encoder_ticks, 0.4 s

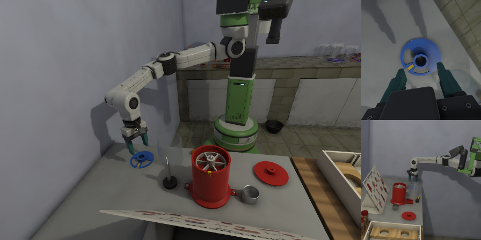R joints 50 84 -101 49 -88 78 -78, 918 -238 75, 0 -1 -100, -97 23 0, 64. Torso joints 407. Base. Camera 1300 225 536, -73 -45 -51, -48 87 -7
2617,3008,903,2605,1050,2940,1164,64,407,0,0,2048

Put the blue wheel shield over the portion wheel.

2603,2974,893,2572,1040,2911,1149,64,407,0,0,2048
